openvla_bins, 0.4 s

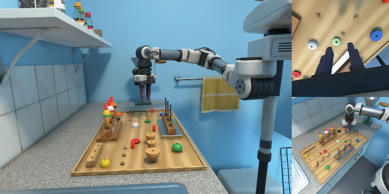R -1 9 920, 3 98 19, 63 -17 76, 31. Base. Camera 299, -3 -98 -19

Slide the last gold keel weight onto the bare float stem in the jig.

97 139 174 129 184 138 71 128 128 128
